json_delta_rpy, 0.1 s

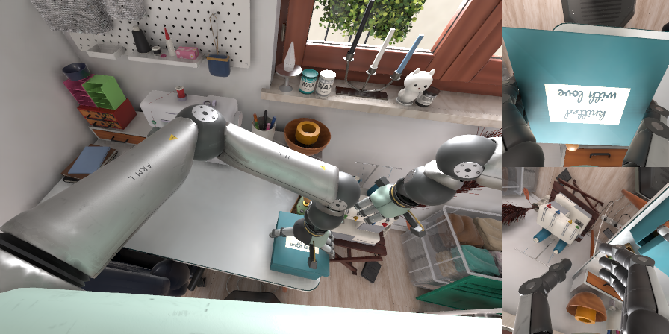R 424 -348 219, 28 -8 -96, -46 86 -21, 42, tips 0 -31 145, 23 29 147, 0 29 146, -23 29 147. L 338 -145 123, 2 3 -100, 16 99 3, 126, tips 0 93 132, 23 -92 135, 0 -92 135, -23 -90 136. Base. Head 3 53. Camera 129 2 778, 60 4 -80, 6 -100 0

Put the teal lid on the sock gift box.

{"right": {"position": {"x": -0.2, "y": -0.4, "z": -0.1}}, "left": {"position": {"x": -1.0, "y": -0.9, "z": -6.6}, "rotation": {"roll": 0.5, "pitch": -0.5, "yaw": 0.0}}}
